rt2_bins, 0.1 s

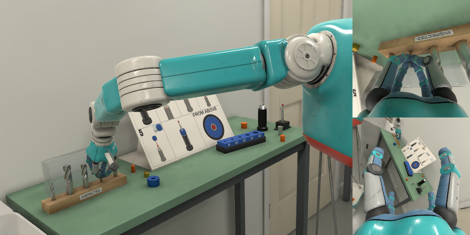R 378 -257 310, 16 97 -17, 97 -19 -14, 126, tips 0 -73 123, 72 0 123, 0 72 123, -72 0 123. L 357 689 57, 43 12 -89, -80 51 -32, 7, tips 0 8 123, 9 0 124, 0 -13 124, -9 0 124. Base. Camera -744 698 493, 94 -21 -26, -23 -97 -6

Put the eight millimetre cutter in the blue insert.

0 128 128 128 128 128 128 0 128 128 128 128 128 128 128 128 128 128 128 128 128 128 129 128 128 128 254 128 122 123 120 128 121 128 136 121 136 128 120 128 128 128
